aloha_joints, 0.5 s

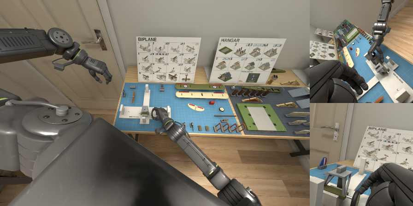R joints 24 8 -73 87 -3 -19 65, 375 220 834, -2 69 -73, 78 46 42, 16, tips 12 20 105, 13 58 105, 5 38 53, -9 36 47, -18 35 43. L joints 50 117 -68 113 140 -58 -80, 303 449 1044, 0 0 -100, -50 87 0, 20, tips 13 -23 105, 20 -55 105, 6 -56 106, -8 -34 55, -18 -33 50. Torso joints 772. Base. Head 32 56. Camera 112 41 1430, 47 30 -83, 54 -84 0
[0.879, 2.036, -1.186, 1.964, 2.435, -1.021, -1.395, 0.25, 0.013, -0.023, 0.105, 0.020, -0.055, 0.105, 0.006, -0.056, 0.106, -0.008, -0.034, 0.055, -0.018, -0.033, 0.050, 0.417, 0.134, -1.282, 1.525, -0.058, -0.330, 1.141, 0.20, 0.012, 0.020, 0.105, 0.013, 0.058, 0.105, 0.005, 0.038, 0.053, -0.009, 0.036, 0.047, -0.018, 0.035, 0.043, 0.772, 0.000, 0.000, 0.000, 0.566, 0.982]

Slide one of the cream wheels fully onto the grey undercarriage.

[0.879, 2.036, -1.186, 1.964, 2.435, -1.021, -1.395, 0.25, 0.013, -0.023, 0.105, 0.019, -0.056, 0.105, 0.006, -0.056, 0.106, -0.008, -0.034, 0.055, -0.017, -0.033, 0.050, 0.396, 0.118, -1.270, 1.525, -0.085, -0.345, 1.135, 0.00, 0.013, 0.034, 0.101, 0.015, 0.044, 0.101, 0.005, 0.038, 0.053, -0.009, 0.036, 0.046, -0.018, 0.035, 0.043, 0.772, 0.000, 0.000, 0.000, 0.566, 0.982]
